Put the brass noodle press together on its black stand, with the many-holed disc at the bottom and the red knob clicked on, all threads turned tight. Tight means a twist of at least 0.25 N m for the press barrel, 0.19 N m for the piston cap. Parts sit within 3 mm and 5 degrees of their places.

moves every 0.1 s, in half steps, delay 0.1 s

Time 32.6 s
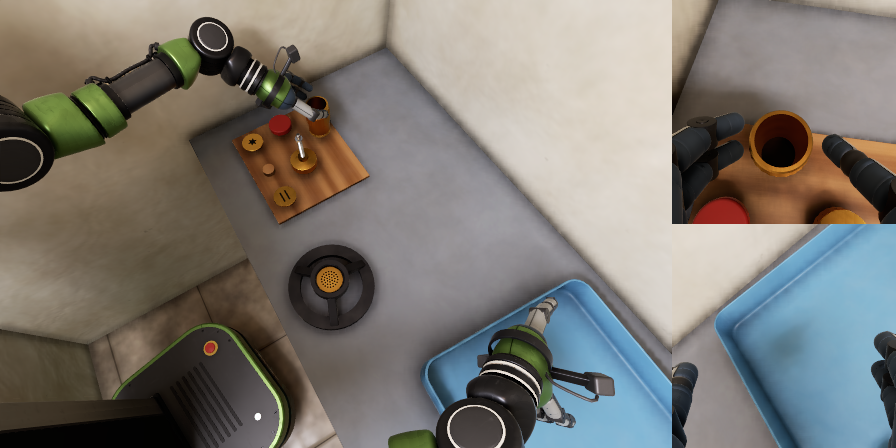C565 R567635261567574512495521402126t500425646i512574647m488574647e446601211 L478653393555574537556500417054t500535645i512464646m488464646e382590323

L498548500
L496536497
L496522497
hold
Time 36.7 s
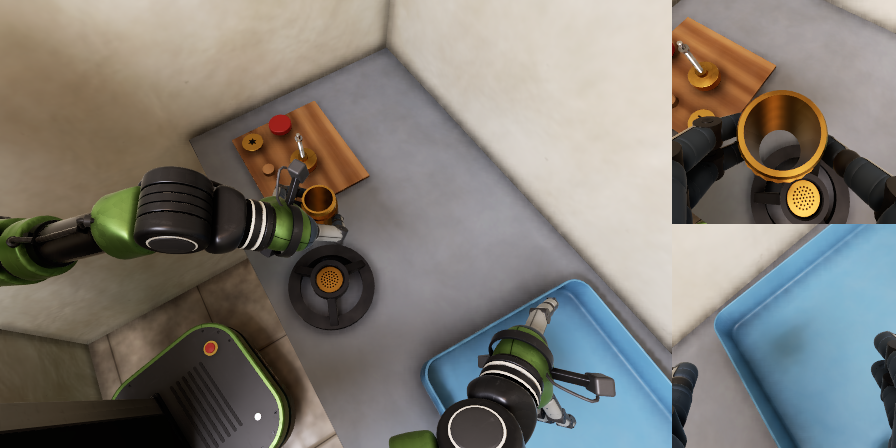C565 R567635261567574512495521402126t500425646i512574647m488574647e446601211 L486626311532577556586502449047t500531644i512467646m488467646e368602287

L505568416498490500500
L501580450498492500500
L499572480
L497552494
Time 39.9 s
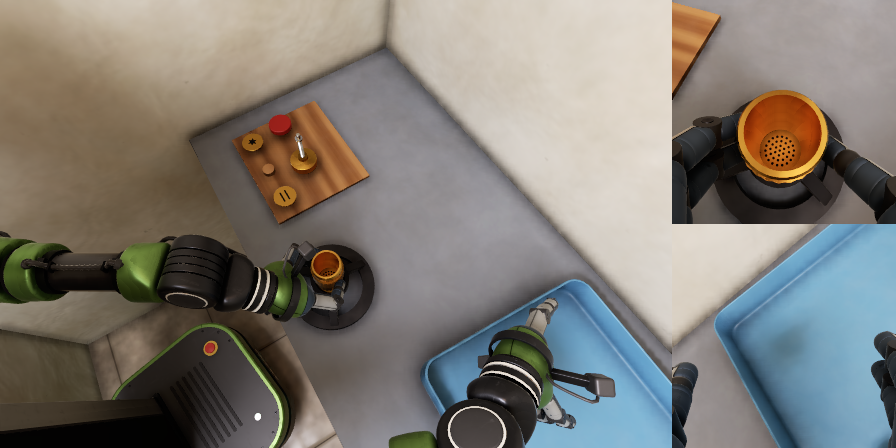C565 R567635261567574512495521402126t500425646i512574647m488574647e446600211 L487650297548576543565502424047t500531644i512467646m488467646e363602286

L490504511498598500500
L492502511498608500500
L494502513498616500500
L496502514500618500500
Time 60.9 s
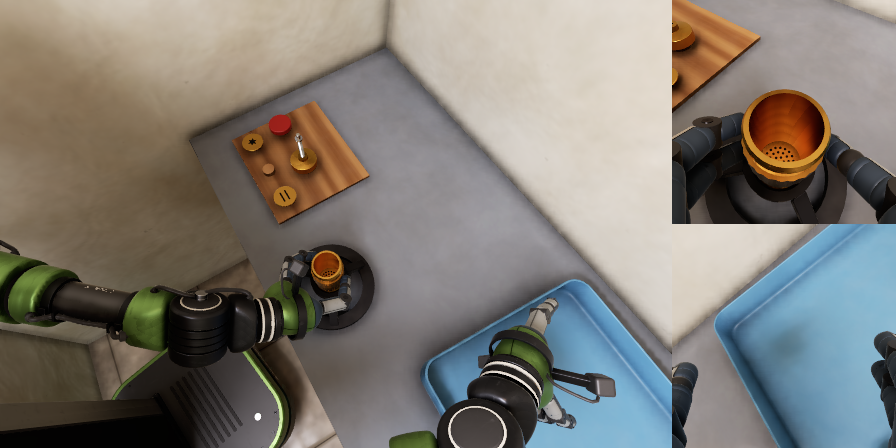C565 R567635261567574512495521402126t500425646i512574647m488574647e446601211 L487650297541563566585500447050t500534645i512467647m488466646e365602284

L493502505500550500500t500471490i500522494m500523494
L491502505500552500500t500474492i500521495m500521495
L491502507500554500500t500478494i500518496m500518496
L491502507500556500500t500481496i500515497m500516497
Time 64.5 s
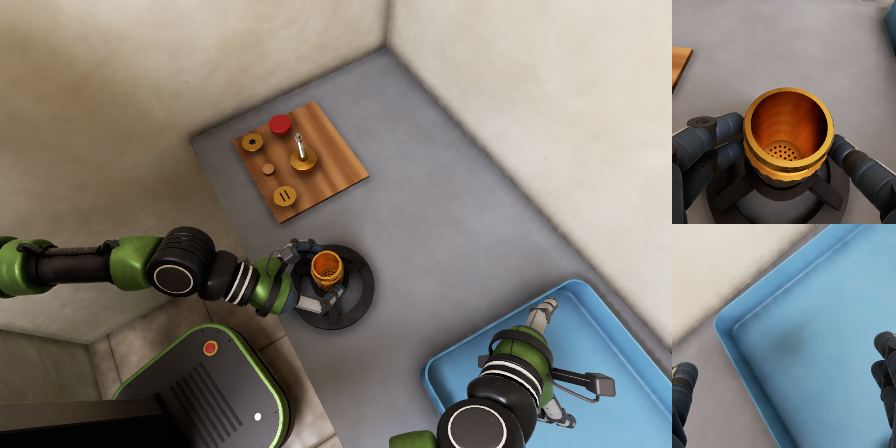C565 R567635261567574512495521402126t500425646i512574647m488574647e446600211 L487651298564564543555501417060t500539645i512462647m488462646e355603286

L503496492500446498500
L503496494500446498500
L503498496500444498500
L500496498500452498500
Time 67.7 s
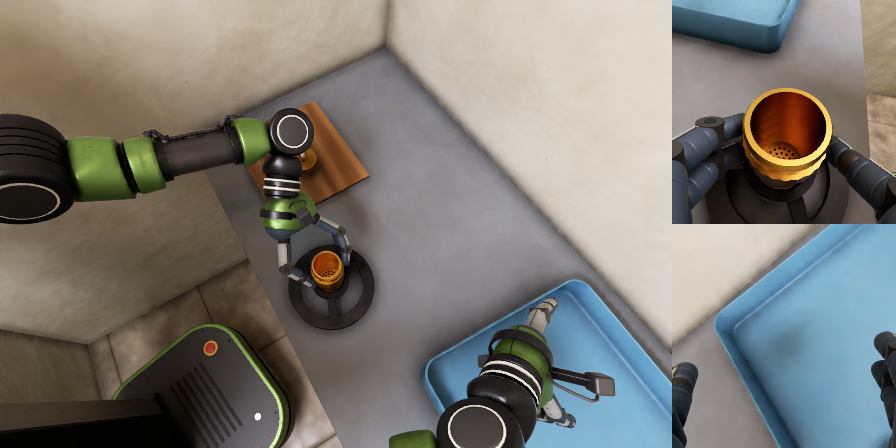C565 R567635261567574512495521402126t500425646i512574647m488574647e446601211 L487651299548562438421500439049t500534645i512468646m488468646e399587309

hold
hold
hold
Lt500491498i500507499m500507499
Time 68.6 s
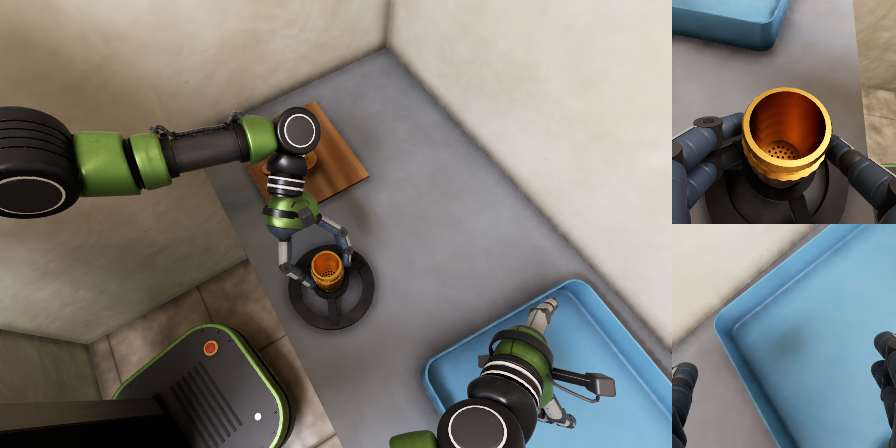C565 R567635261567574512495521402126t500425646i512574647m488574647e446601211 L487651299550563441424500435054t500536645i512466647m488465646e395589307

L489496489498400498500
L492494487498384498500t500501500i500497500
L494496487498376498500i500498500
L495496489500374498500
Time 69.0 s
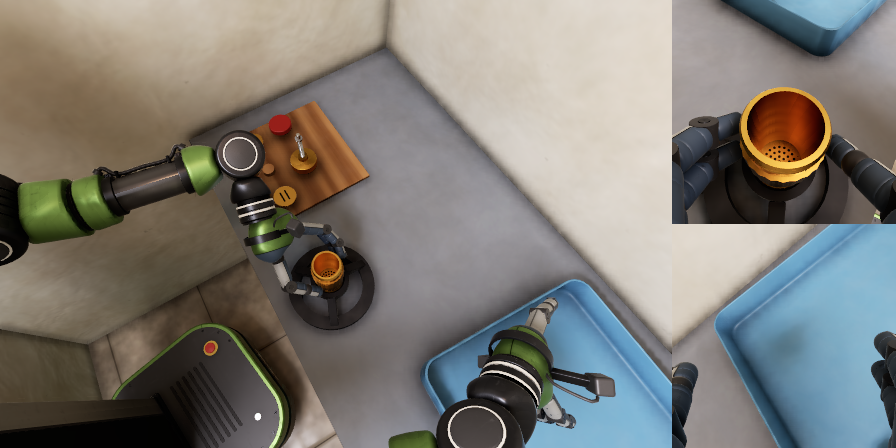C565 R567635261567574512495521402126t500425646i512574647m488574647e446601211 L487651298574564480474500403059t500539645i512463647m488463646e367602292

L497496490500382498500
L499494492501402496500
L501494492501424494500
L501494494501438496500
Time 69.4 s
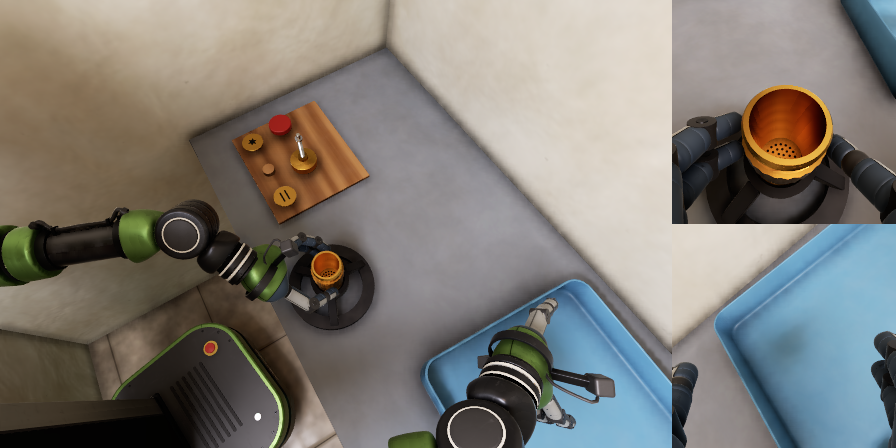C565 R567635261567574512495521402126t500425646i512574647m488574647e446600211 L486651298572565527534501406059t500539645i512462647m488463646e356603287

L501498494500446498500
L501496492500446498500
L503498492500446498500
L503496494500444498500
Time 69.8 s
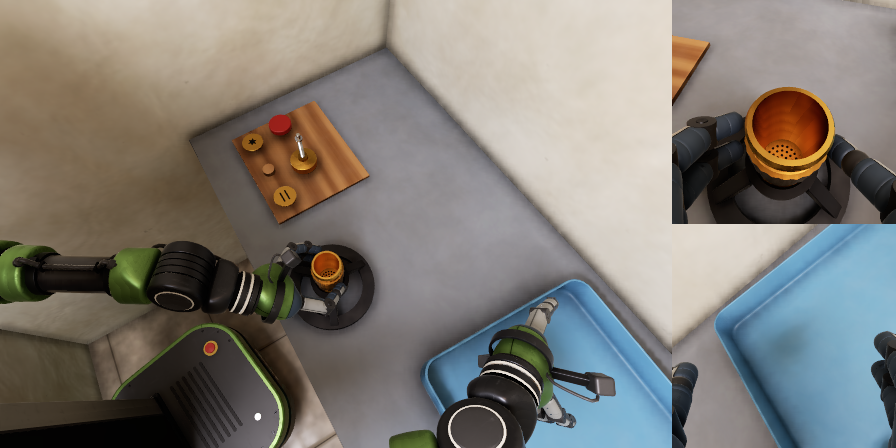C565 R567635261567574512495521402126t500425646i512574647m488574647e446600211 L486651298559564550565501424059t500539645i512462647m488463646e357603286

L503498496500444498500
L502496498500452498500
L502494500500470498500
hold
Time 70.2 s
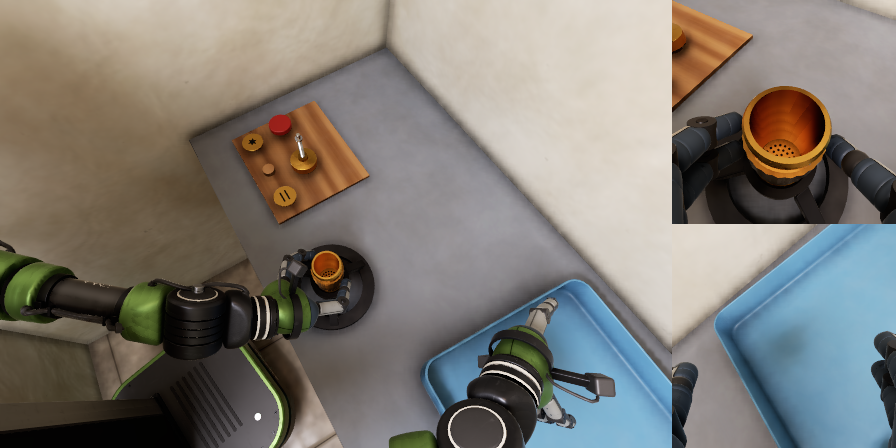C565 R567635261567574512495521402126t500425646i512574647m488574647e446601211 L487651297540563566585500448059t500539645i512462647m488463646e365602284

L496498501
hold
hold
Lt500495500i500505499m500505500
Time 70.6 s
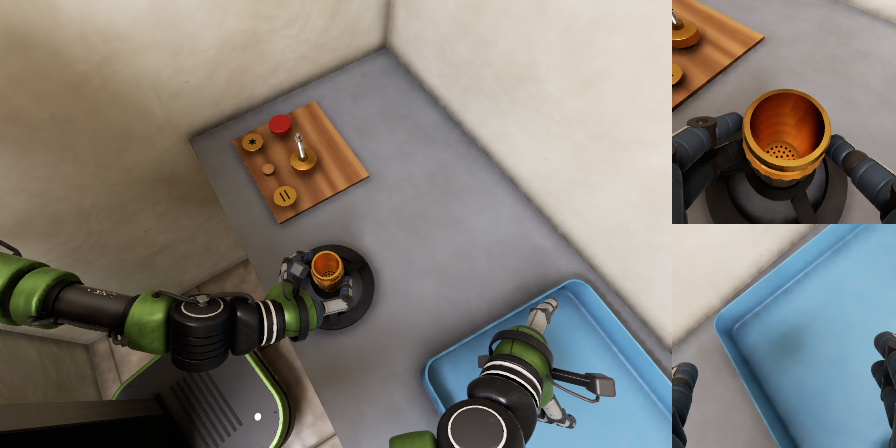C565 R567635261567574512495521402126t500425646i512574647m488574647e446601211 L487651297537563569588500453059t500539645i512462647m488463646e367602283

L498498500500502500500i500505499
L498500502500506500500t500495500i500505500m500505500
L496500503500514500500t500493499i500504499m500505499
L496502503500528500500t500479495i500516497m500516497
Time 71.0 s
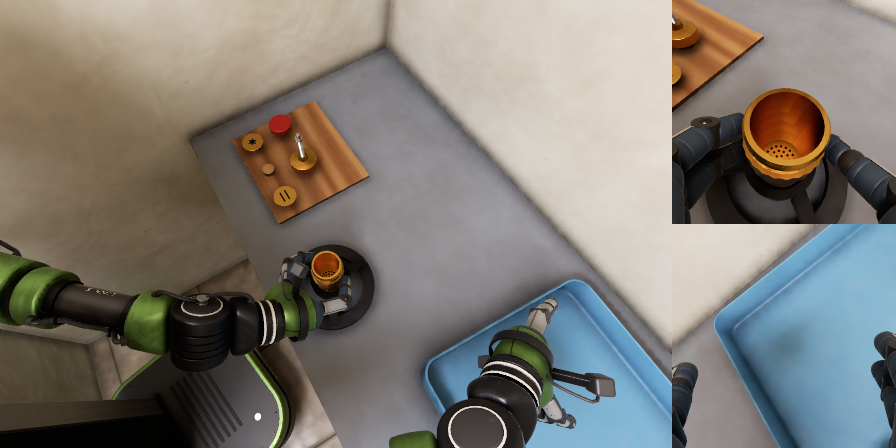C565 R567635261567574512495521402126t500425646i512574647m488574647e446601211 L487651297537563568588500452052t500535645i512466646m488466646e367602283

L494502503500542500500t500467488i500525493m500526493
L493500505500550500500t500470489i500522494m500523494
L491500507500552500500t500476492i500519496m500521495
L491502507500554500500t500480494i500516497m500518496
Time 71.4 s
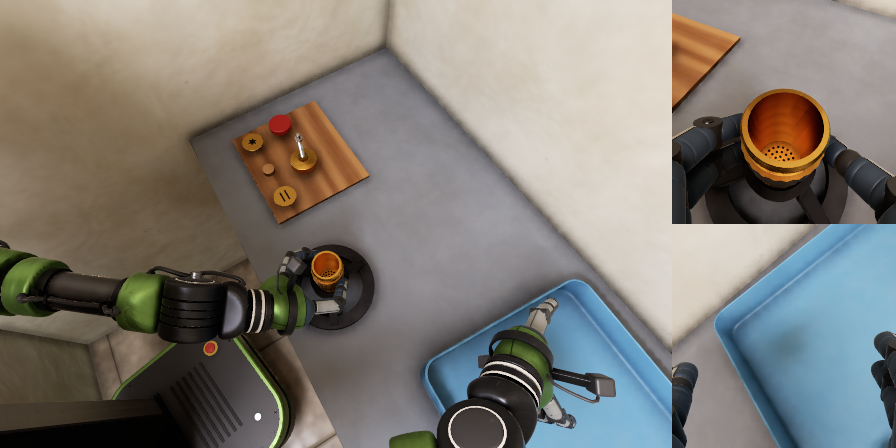C565 R567635261567574512495521402126t500425646i512574647m488574647e446601211 L487651297550563559576501435048t500532644i512467646m488467646e360603285

L493502507500556500500t500482495i500514497m500515497
L493502507498560498500t500482496i500512498m500514498
L493500507498564498500t500482496m500513498
L495500505498564498500
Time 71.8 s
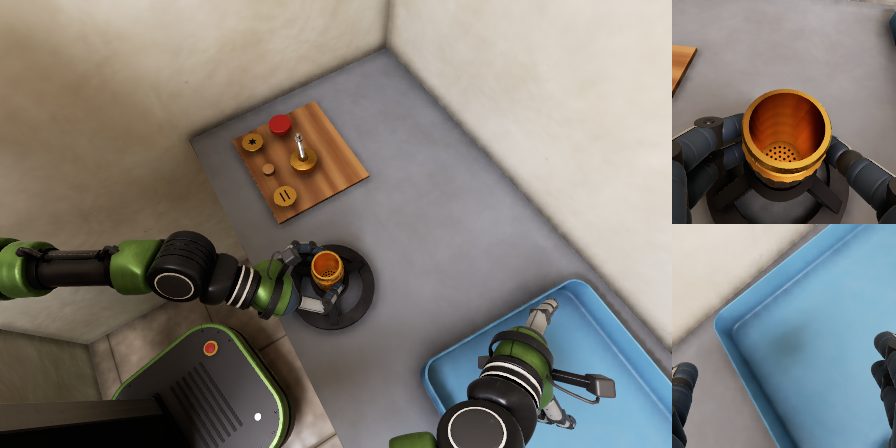C565 R567635261567574512495521402126t500425646i512574647m488574647e446600211 L487651298568563536547500411049t500534644i512468646m488467646e355603287

L497502508500576500500t500482496
L497502510500596500500
L498502512500614500500
L500502512498624500500
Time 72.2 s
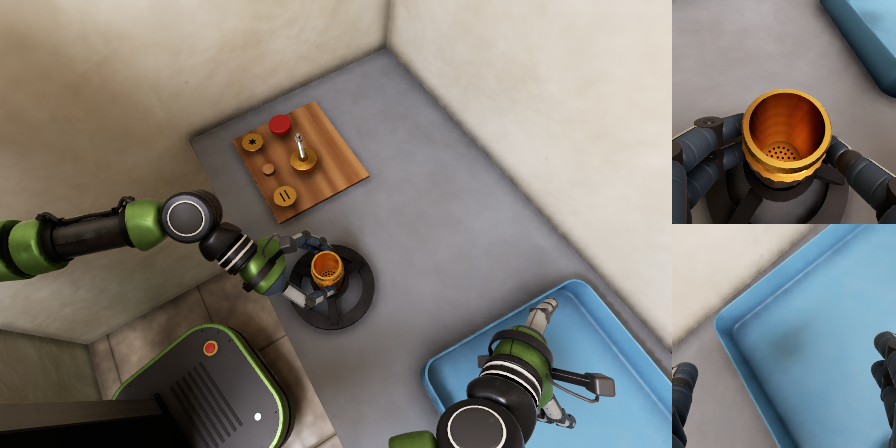C565 R567635261567574512495521402126t500425646i512574647m488574647e446600211 L487651298578563500500501400049t500533645i512468646m488467646e365602291

L502502512498626502500t500484497i500511498m500512498
L503500510498612502500
L503500508499594504500
L501498504500574502500
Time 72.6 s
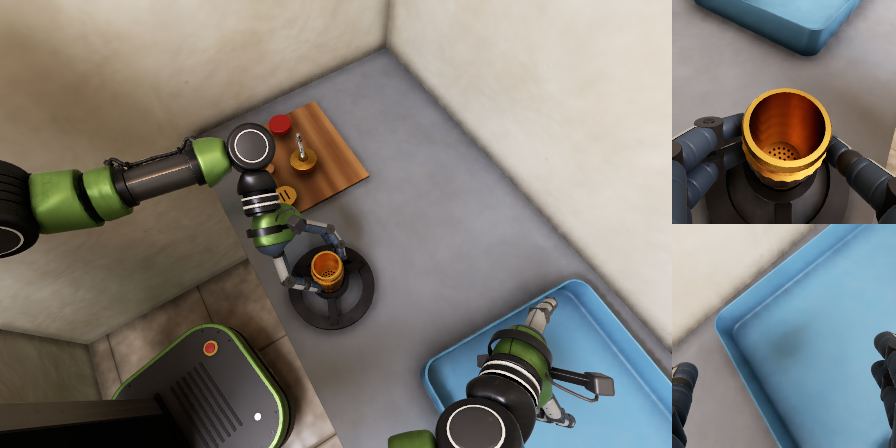C565 R567635262567574512495520402126t500425646i512574647m488574647e446600211 L487651299560562449435501424049t500534645i512468646m488467646e393591306

L500498502502548502500
hold
hold
hold
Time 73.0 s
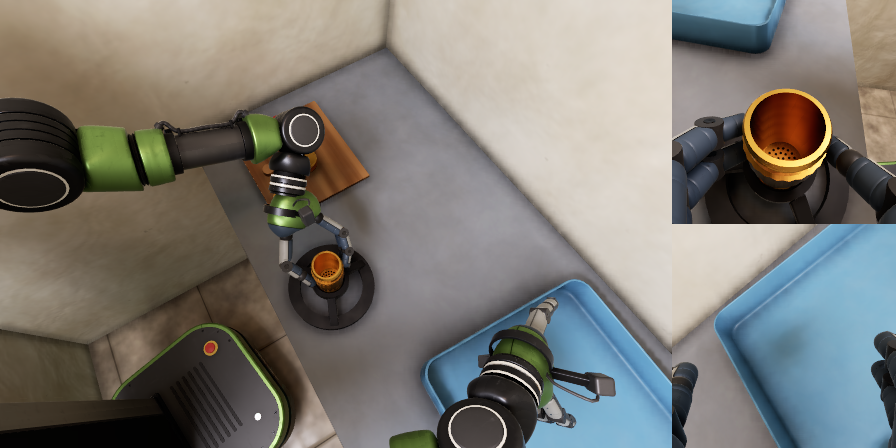C565 R567635261567574512495521402126t500425646i512574647m488574647e446601211 L487651299544562435417500444049t500534645i512468646m488468646e404582311

hold
Lt500490498i500507499m500508499
L496500499500496502500t500498500i500502500m500502500
L496500497500484500500t500501500i500499500m500499500
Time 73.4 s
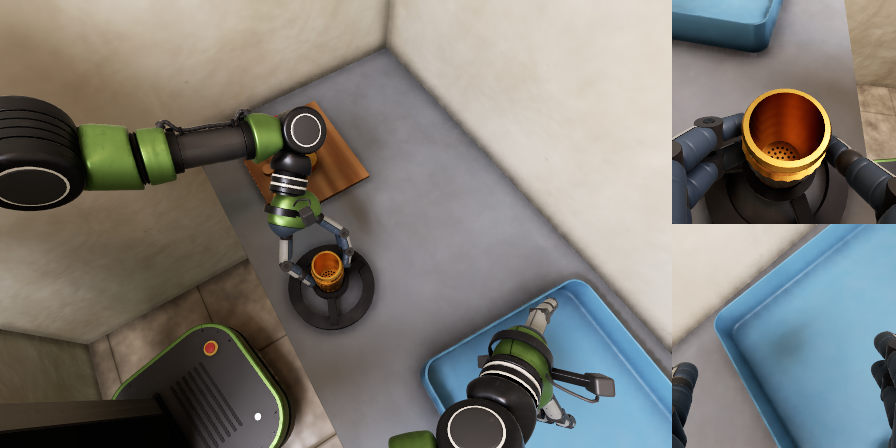C565 R567635261567574512495521402126t500425646i512574647m488574647e446601211 L487651299544563436417500444050t500534645i512467646m488467646e405582311

L494500497500468500500t500502500i500498500m500498500
L493500493500442500500t500503500i500496500m500497500
L491498493500420500500m500497500
L489498489500400500500t500502500
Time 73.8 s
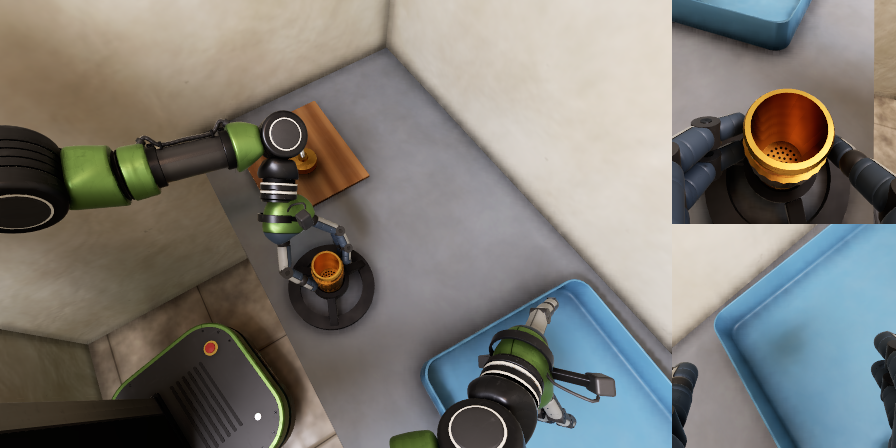C565 R567635261567574512495521402126t500425646i512574647m488574647e446601211 L487652299557564447432500427056t500537645i512465646m488464646e395589307

L490496487500384498500
L492496485498376498500i500499500
L494496487498374498500i500499500m500499500
L497496492500380498500
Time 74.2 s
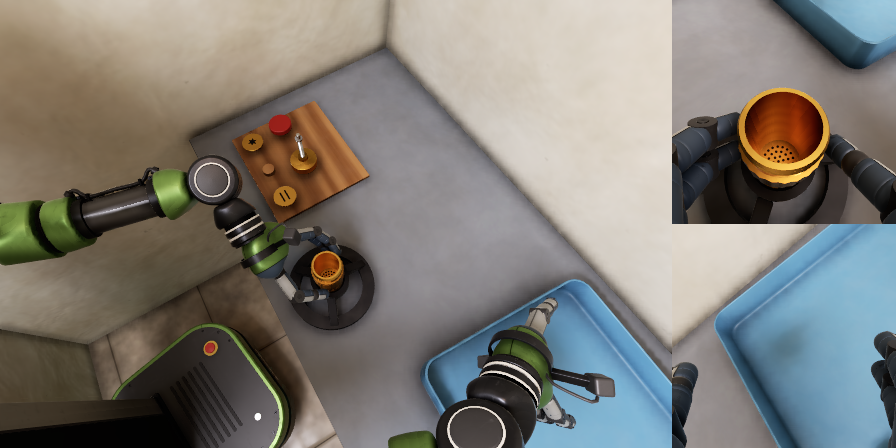C565 R567635261567574512495521402126t500425646i512574647m488574647e446601211 L487652298576564495493501400059t500539645i512463646m488463646e367602292

L499496494501402496500
L501494494501424494500
L501496494501440494500
L501498492501446496500
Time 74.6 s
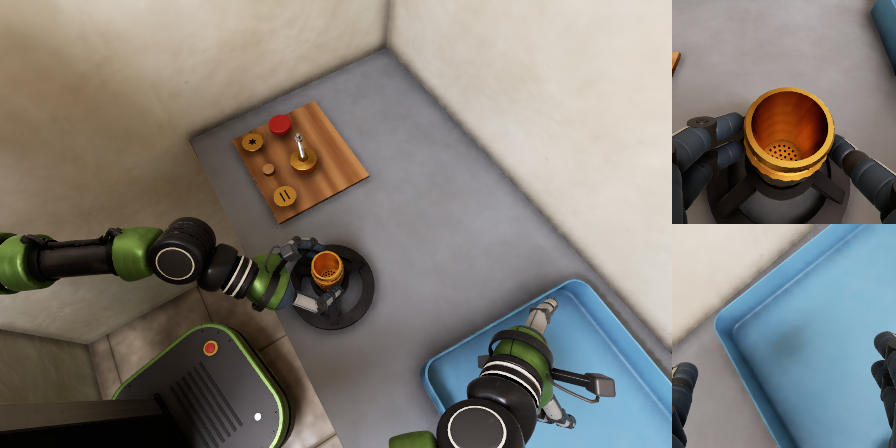C565 R567635261567574512495521402126t500425646i512574647m488574647e446600211 L487651298566564540552501415059t500539645i512463646m488462646e355603286

L501498492500446498500
L501496492500446498500
L503496494500444498500
L503498496500444498500
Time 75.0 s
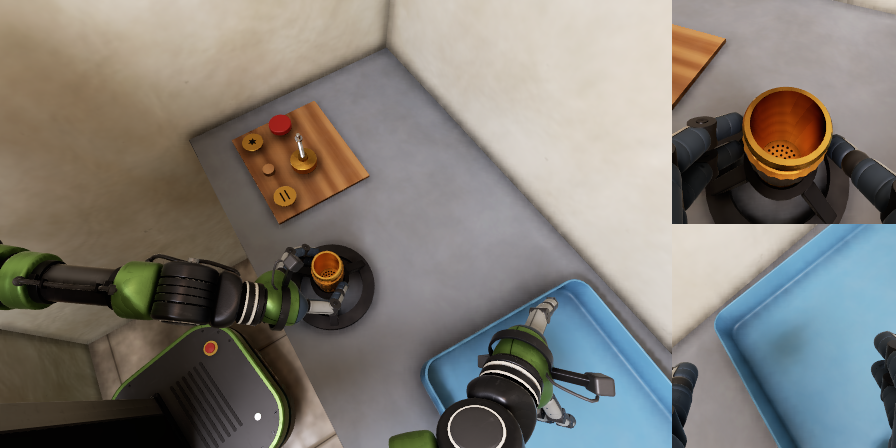C565 R567635261567574512495521402126t500425646i512574647m488574647e446601211 L487651297552563557573501432059t500539645i512463646m488462646e358603286

L502496498500454498500
L500494500500472498500
hold
L496498501500496500500
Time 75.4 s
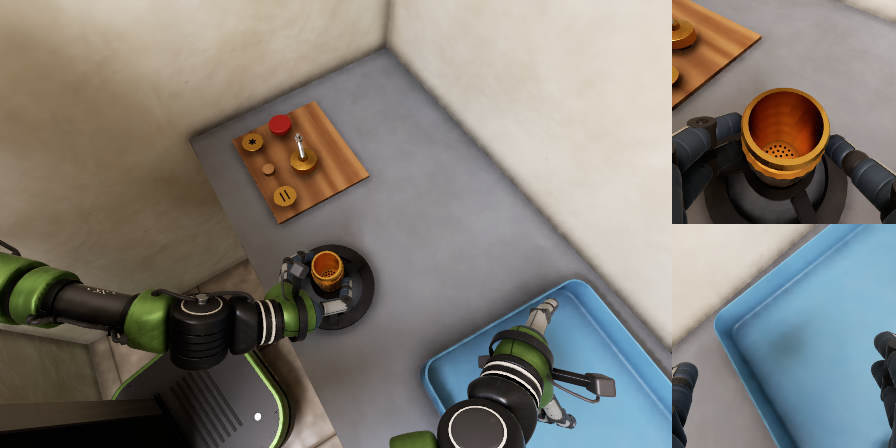C565 R567635261567574512495521402126t500425646i512574647m488574647e446601211 L487651297537563568588500452059t500539645i512463646m488462646e367602283

hold
hold
hold
Lt500495500i500505500m500505500
L498498500500502500500
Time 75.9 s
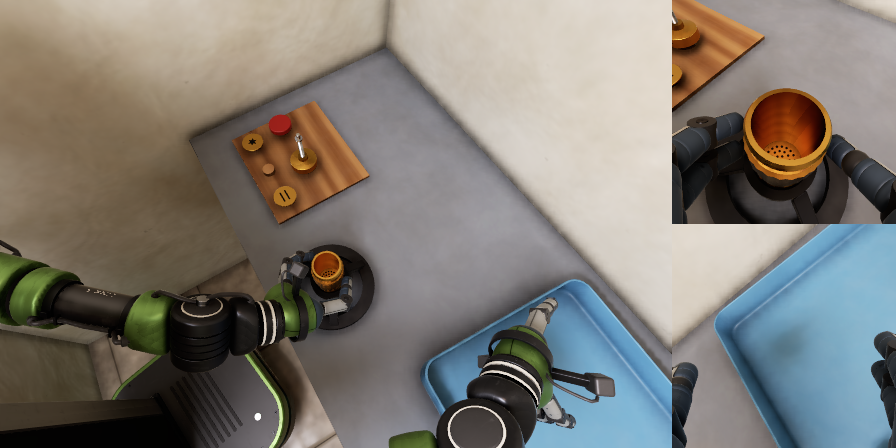C565 R567635261567574512495521402126t500425646i512574647m488574647e446601211 L487651297537563569588500453059t500538645i512463646m488462646e367602283

L496500501500508500500i500505500m500505500
L496500501500516500500t500493499i500505499m500505499
L496502503500528500500t500479495i500516497m500516497
L494502503498540500500t500467488i500525493m500525493
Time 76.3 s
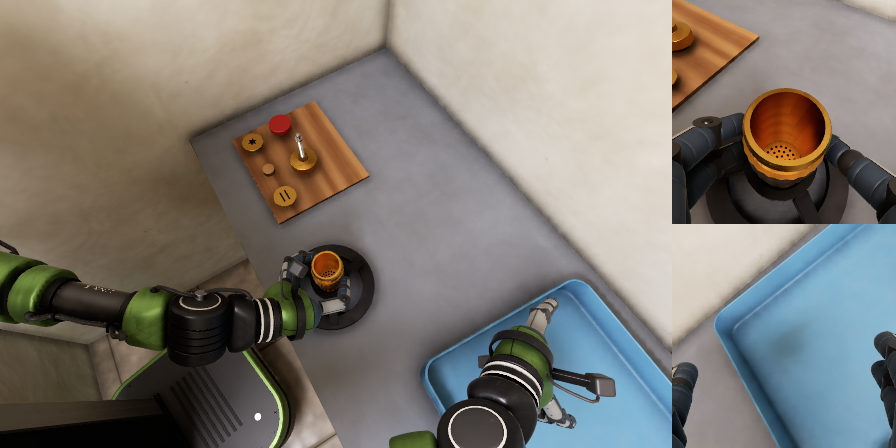C565 R567635261567574512495521402126t500425646i512574647m488574647e446601211 L487651297542563565584501446050t500534645i512467646m488467646e364602284

L493500505498550500500t500469489m500524494
L491500507500552500500t500473491i500523494m500523494
L491502507500554500500t500476493i500520495m500520495
L493502507500556500500t500478494i500518496m500518496
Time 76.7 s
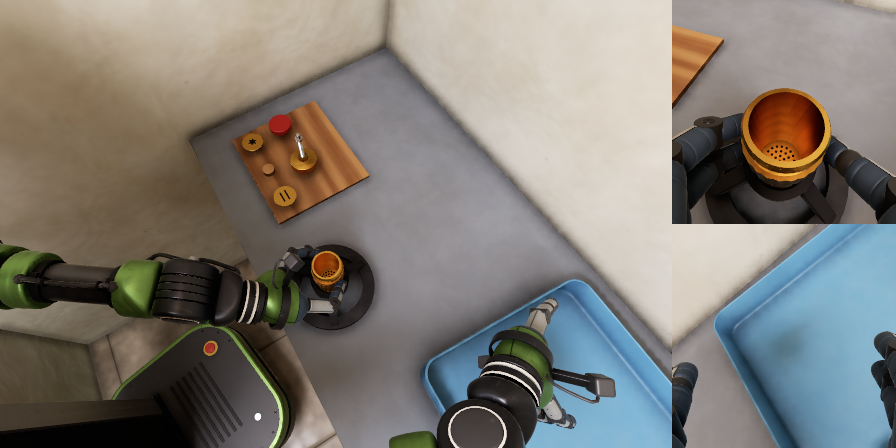C565 R567635261567574512495521402126t500425646i512574647m488574647e446601211 L487651297557563552567501426048t500533644i512468646m488467646e358603286

L493502507500562498500t500480495i500516497m500516497
L495500507498564498500t500481495i500515497m500515497
L495500507498566498500
L497502508498578500500t500481496m500514498
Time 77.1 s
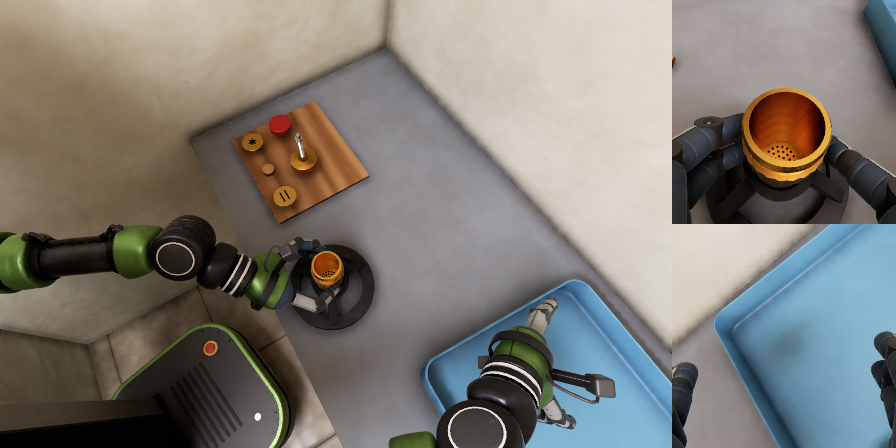C565 R567635261567574512495521402126t500425646i512574647m488574647e446600211 L487651298572563529537500407049t500533644i512468646m488467646e355603287

L499502510500598500500
L500502512500616500500
L502502512500624500500
L504502513498624502500t500482496
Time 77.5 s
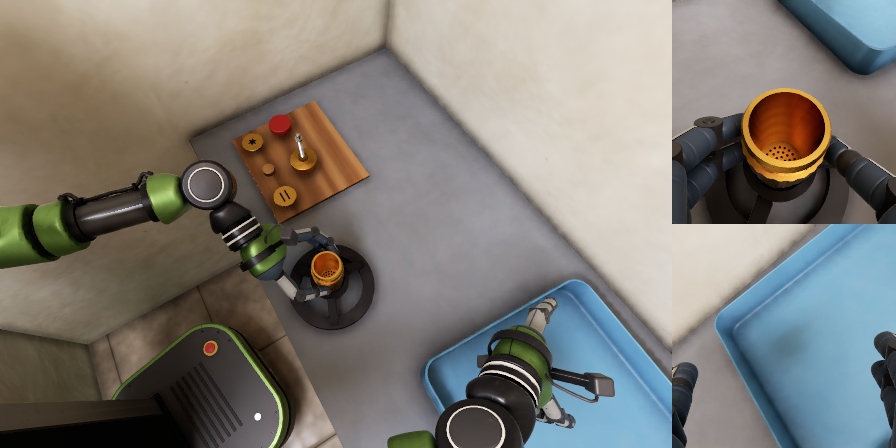C565 R567635261567574512495521402126t500425646i512574647m488574647e446600211 L487651299575563478471501404049t500533645i512468646m488467646e372600295

L505500511498610502500i500514498
L505500509500592502500
L503498504500570502500t500482496i500513498m500513498
L500498502502544502500
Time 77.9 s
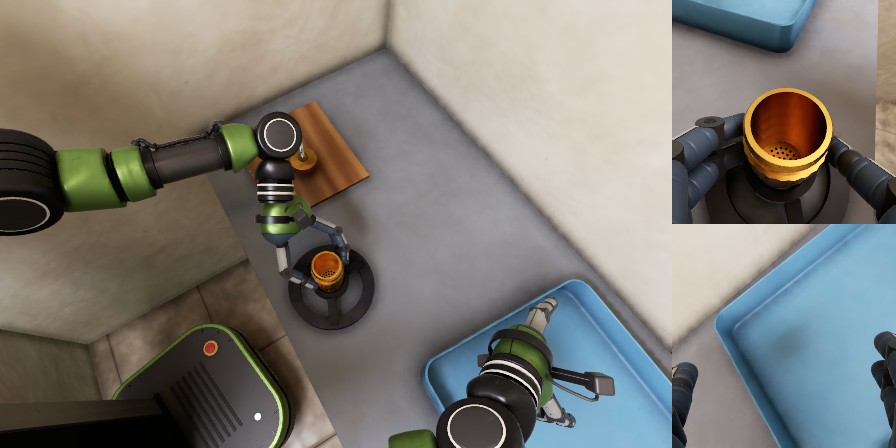C565 R567635261567574512495520402126t500425646i512574647m488574647e446600211 L487651299553562442426501433049t500534645i512469646m488468646e394590307

Lt500483496i500511498m500511498
hold
hold
Lt500486497i500509498m500510498
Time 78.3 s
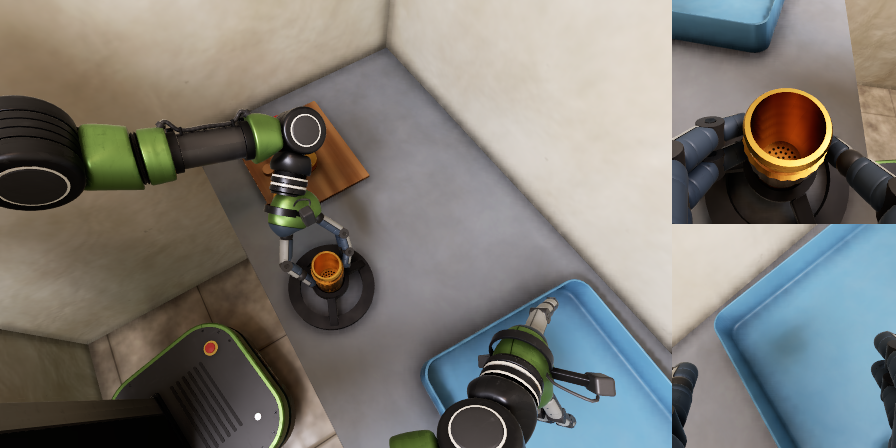C565 R567635261567574512495521402126t500425646i512574647m488574647e446601211 L487651299544562436417500444049t500534645i512468646m488467646e405582311

L498500498500496502500t500494499i500504499m500504499
L496500497500484502500t500501500i500499500m500500501
L496500497500468500500t500502500i500499500m500499500
L493500495500444500500t500503500i500497500m500497500
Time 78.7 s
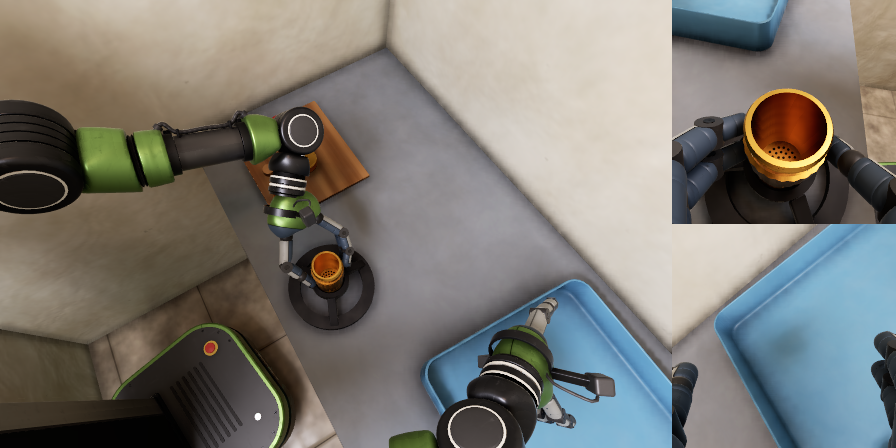C565 R567635261567574512495521402126t500425646i512574647m488574647e446601211 L487651299547563438420500440052t500536645i512467646m488466647e403583311

L491498491500422500500t500503500i500497500m500497500
L489498489500400500500i500497500
L492496487500384498500i500497500m500498500
L492496487500374498500
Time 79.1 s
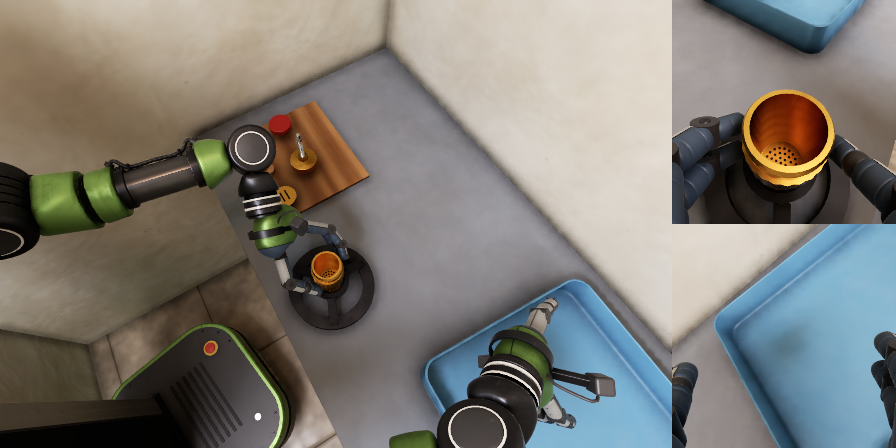C565 R567635261567574512495521402126t500425646i512574647m488574647e446601211 L487652299569564467457500410058t500539645i512464646m488464647e382597301

L494496487500372498500
L495498489500380498500t500500501m500499500
L497496492499402496500
L499494492501424494500
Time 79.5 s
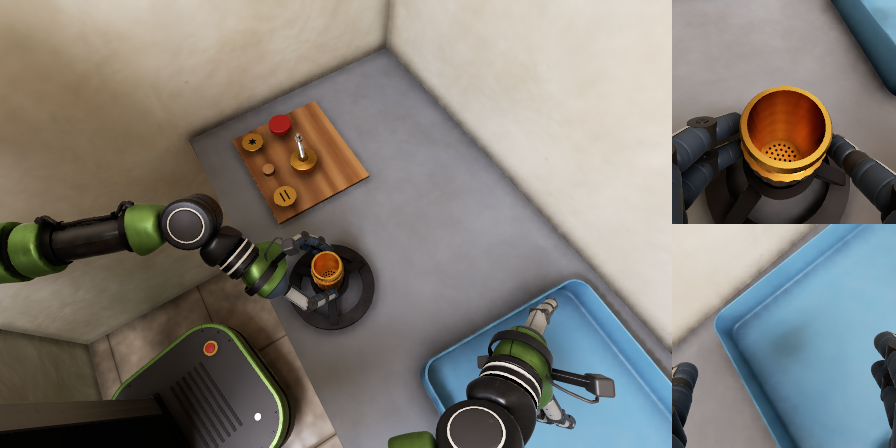C565 R567635261567574512495521402126t500425646i512574647m488574647e446600211 L486652298571565527535501406060t500539645i512463646m488462646e356603287

L501496494501440496500
L501498492501446496500
L501498492500448498500
L501496492500446498500
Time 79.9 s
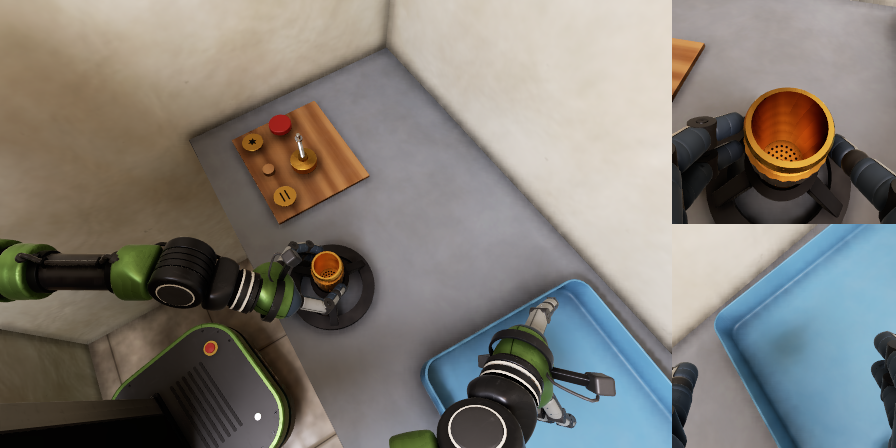C565 R567635261567574512495521402126t500425646i512574647m488574647e446600211 L487652298560564548562501422060t500539646i512463646m488462646e356603286

L503496494500446498500
L503498496500444498500
L502496498500454498500
L500496500500470498500
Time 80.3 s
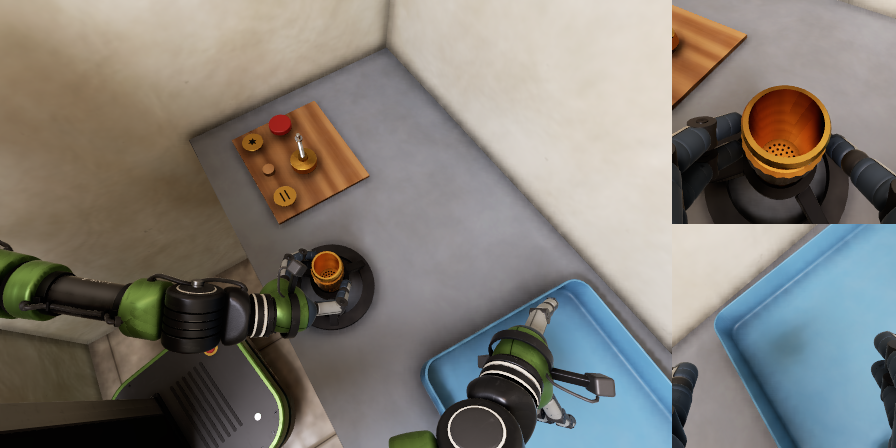C565 R567635261567574512495521402126t500425646i512574647m488574647e446601211 L487652297542563565584500445060t500539646i512463646m488462646e363602284

hold
L496498501
hold
hold
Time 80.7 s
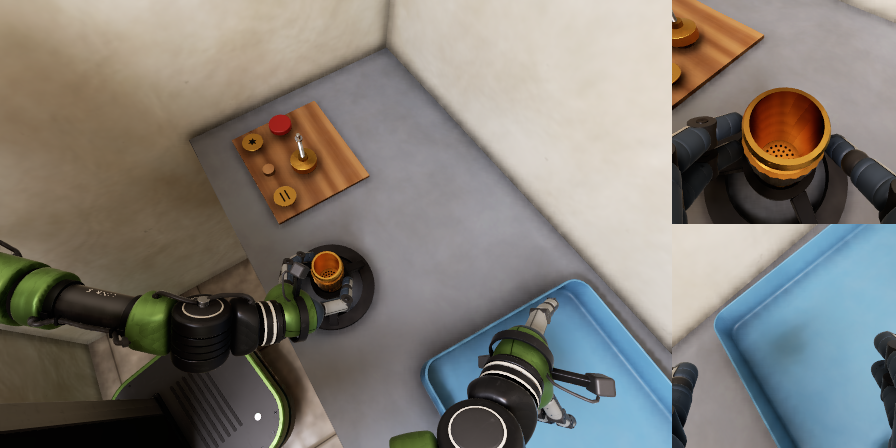C565 R567635261567574512495521402126t500425646i512574647m488574647e446601211 L487651297537563569588500453060t500539646i512463646m488462646e367602283

Lt500495500i500505500m500505500
L498500500500502500500
L498500502500508500500t500495500i500505500m500505500
L496500501500516500500t500496499
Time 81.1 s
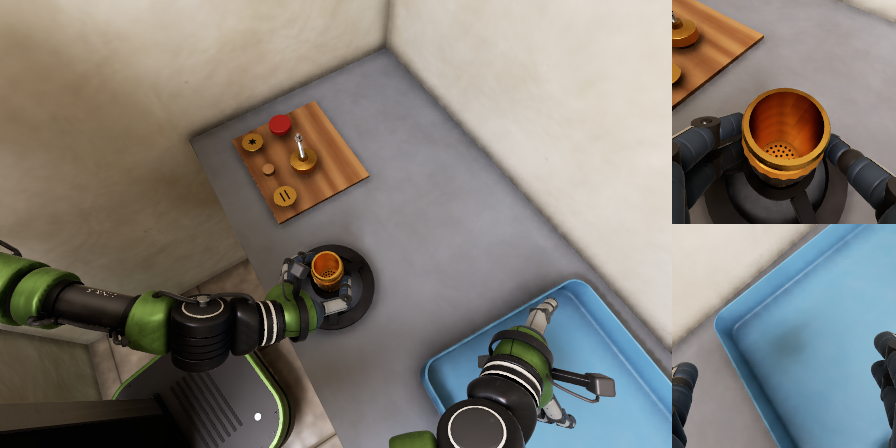C565 R567635261567574512495521402126t500425646i512574647m488574647e446601211 L487651297537563568588500452053t500535646i512465646m488465647e367602283

L496500503500528500500t500486496i500511498m500511498
L494502503500540500500t500476493i500519496m500519496
L493502505500550500500t500475492i500520495m500520495
L491500505500552500500t500477493
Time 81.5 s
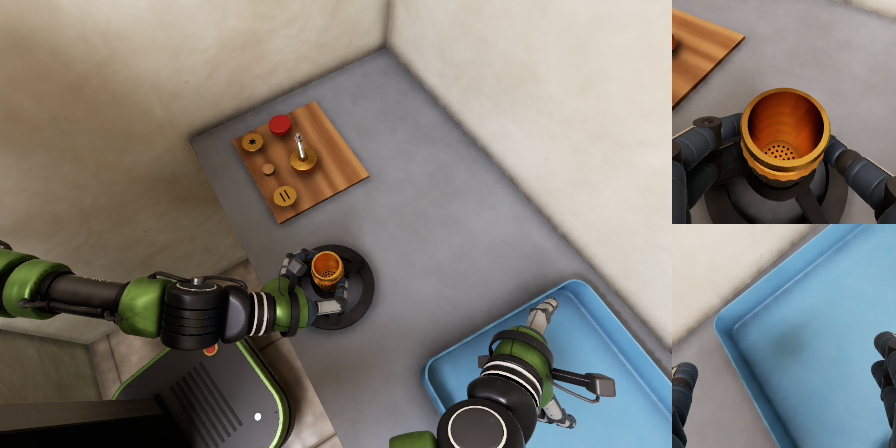C565 R567635261567574512495521402126t500425646i512574647m488574647e446601211 L487651297548563561578500437049t500533645i512467646m488466646e363603285

L493500507500554500500t500480494i500518496m500518496
L493502507500556500500t500481495i500516497m500516497
L493502507498562500500t500482496i500515497m500515497
L495500505498564498500t500482496i500514497m500514498
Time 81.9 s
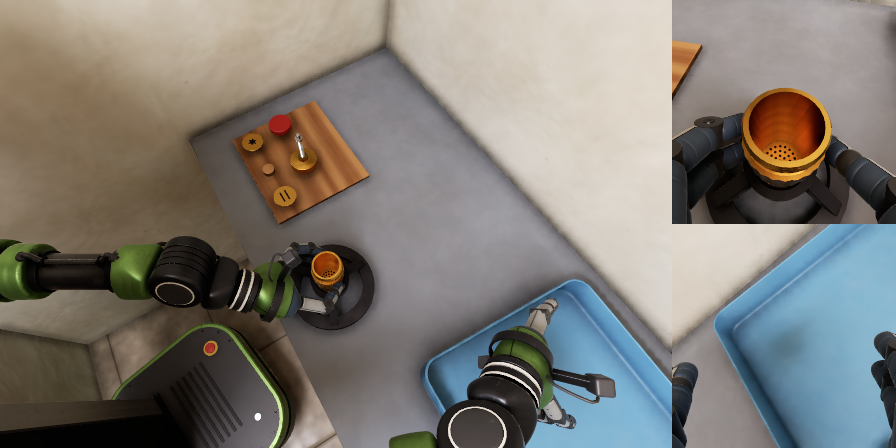C565 R567635261567574512495521402126t500425646i512574647m488574647e446601211 L487651298565563542554501416049t500533645i512468646m488467646e356603286

L495500505498566498500m500513498
L497502508500578500500t500483496i500513498
L499502508500598500500
L499502510500616500500
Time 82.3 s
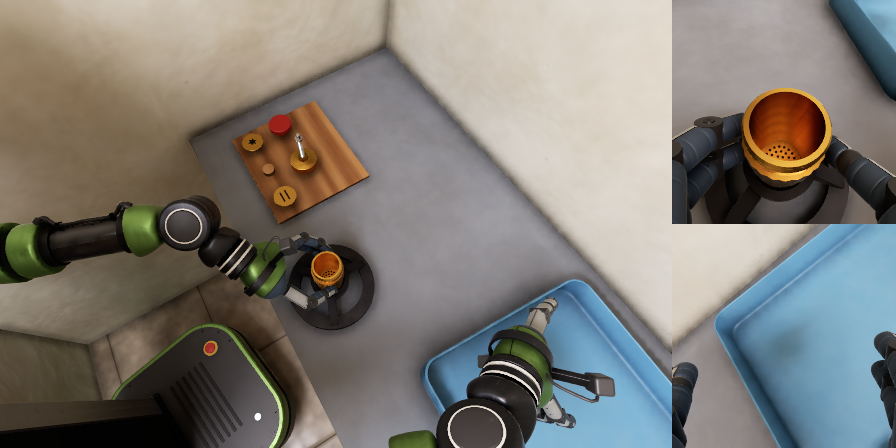C565 R567635261567574512495521402126t500425646i512574647m488574647e446600211 L487652298577563512515500401049t500533645i512467646m488467646e357603288

L500502512498626500500
L502500512500624502500
L503500510499610504500
L503500506499592504500
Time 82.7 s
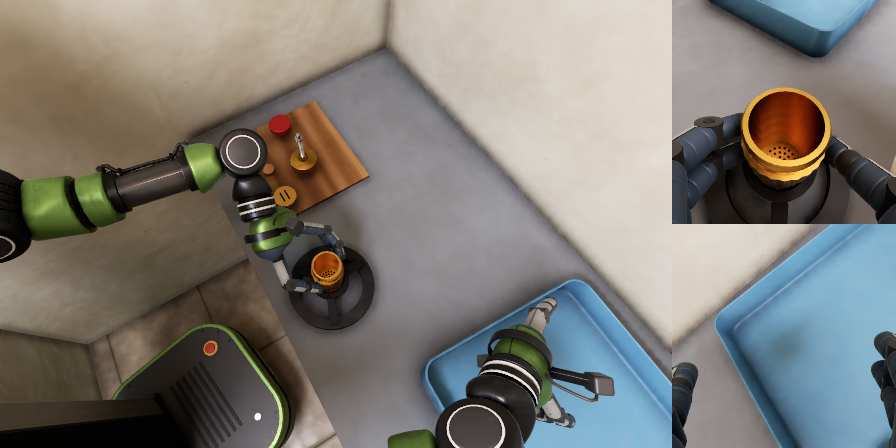C565 R567635262567574512495520402126t500425646i512574647m488574647e446600211 L487652299566562458446501416049t500533645i512467647m488467646e379598299

L501498504499572504500
L500498502502544502500
L498498500502520502500
L496498499502506502500t500484497
